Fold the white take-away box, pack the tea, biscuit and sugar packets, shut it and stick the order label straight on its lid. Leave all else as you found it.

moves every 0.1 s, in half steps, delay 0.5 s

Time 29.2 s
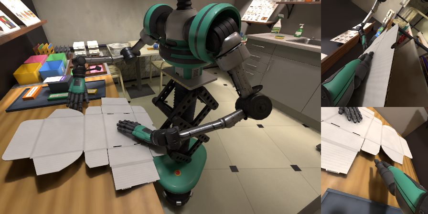C536 R393615425492599507509508401029t556604574i527643597m505653602r482645597l460621587e447574507 L470633369439579506562552442030t554394571i527354593m504344599r482355596l460376584e589583368

R519524435478490492500 Lt504505506i500508508m500505506r500501501
R525522435479496488500 Lt505506507i500508509m500506506
R527520437481500488500 L500514492494496493500t502505506m500506507
R532522438481506488500 L507500496501494484500t502505506
R530520440481510488500 L515484501504492472500t502505506i499508509m500506507
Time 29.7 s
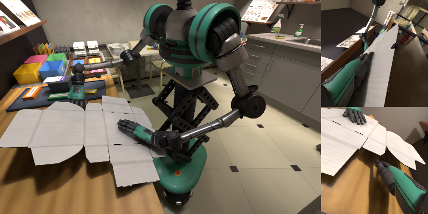C536 R395620411489599489525492404029t556604574i527643597m505653602r482645597l460621587e448577499 L468632369432574503558555440029t554394571i526354594m504345600r482354596l460376584e589585373

R521512463 L515476503507490468500t501504506i499507507
R507502486496502499500 L512478508512488469500t503504503
L508486509514490468500t499498497
L506498507513492466500t498496495
L503510503513496466500i499500500m499500500
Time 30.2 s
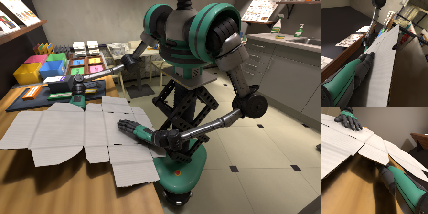C536 R401626394499596471526472408029t556604574i527643597m505653602r482645597l460621587e451581488 L469631369436576504560554441029t555396574i527356597m504347603r482355597l460376584e590584371

R500500498498500498500 L502522500513498466500i499499500m499500500
R503502493493500495500 L504532499511498467500i499499499m498500500
R504506489488498490500 L504536501509498467500i499500500r500501501
R505508487485498487500 L504532501505498474500m497505506r499502502
R507502484485496487500 Lm497506507r500504505l500501501
